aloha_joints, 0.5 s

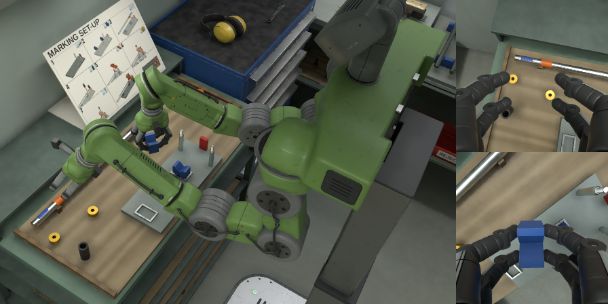R joints -26 15 50 52 110 152 -93, 551 8 184, 8 -7 -99, -60 -80 1, 24, tips 18 -21 146, 18 19 146, -18 19 146, -18 -21 146. L joints 10 -13 80 55 144 112 -127, 611 293 249, 50 8 -86, 17 -99 0, 54, tips 18 35 147, 18 -35 147, -18 -35 147, -18 35 147. Torso joints 805. Base. Camera -72 826 1315, 27 -60 -75, -86 -50 10
[0.181, -0.220, 1.397, 0.960, 2.508, 1.960, -2.216, 0.43, 0.018, 0.035, 0.147, 0.018, -0.035, 0.147, -0.018, -0.035, 0.147, -0.018, 0.035, 0.147, -0.461, 0.266, 0.872, 0.899, 1.926, 2.652, -1.626, 0.19, 0.018, -0.021, 0.146, 0.018, 0.019, 0.146, -0.018, 0.019, 0.146, -0.018, -0.021, 0.146, 0.805, 0.000, 0.000, 0.000]

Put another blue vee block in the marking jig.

[0.180, -0.216, 1.372, 0.976, 2.511, 1.956, -2.214, 0.43, 0.018, 0.035, 0.147, 0.018, -0.035, 0.147, -0.018, -0.035, 0.147, -0.018, 0.035, 0.147, -0.713, 0.237, 0.829, 0.910, 2.116, 2.451, -1.736, 0.07, 0.018, 0.001, 0.136, 0.018, -0.013, 0.130, -0.018, -0.013, 0.130, -0.018, 0.009, 0.131, 0.809, 0.000, 0.000, 0.000]
